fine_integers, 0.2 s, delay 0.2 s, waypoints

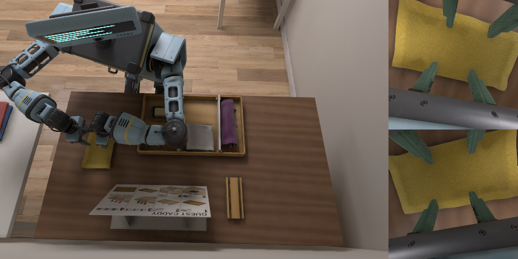R 452 -31 59, -8 21 -97, 95 32 -1, 58. L 436 53 60, 7 -20 -98, -95 -32 0, 58. Base. Camera 682 579 1157, -37 -12 -92, -34 94 1
45174,-3053,5943,-17164,-23976,-1882,5802,43581,5305,5957,24439,-17465,2677,5753,0,0,0

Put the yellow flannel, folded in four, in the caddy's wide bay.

45262,-3025,5631,-17180,-23986,-1879,5802,43493,5292,5587,24431,-17482,2685,5753,14,-39,-4
